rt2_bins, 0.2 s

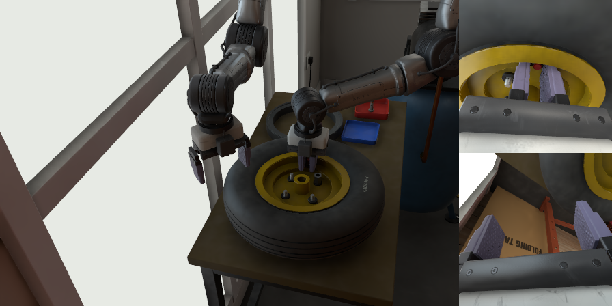R 522 -220 265, 0 0 -100, -70 71 0, 94. L 282 -85 111, -1 0 -100, 0 100 0, 17. Camera 1198 94 837, -74 -32 -59, -33 94 -10

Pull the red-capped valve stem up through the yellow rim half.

0 128 128 128 128 128 128 1 128 128 128 128 128 128 255
